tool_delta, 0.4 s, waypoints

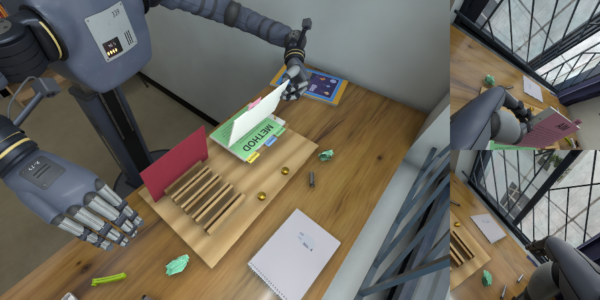R -198 365 166, 16 98 -8, 89 -18 -42, 96, tips 15 -12 123, 21 106 124, 4 106 125, -13 107 122, -28 104 102. L 159 460 576, -71 13 -69, -70 -30 65, 0, tips 14 -39 124, 24 -51 126, 6 -52 125, -10 -43 56, -22 -42 51. Camera 630, -2 78 62, 100 3 0

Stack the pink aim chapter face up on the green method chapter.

R500499501 L477507493493497450500t507460475i493522489m499519487r500500500l501501501
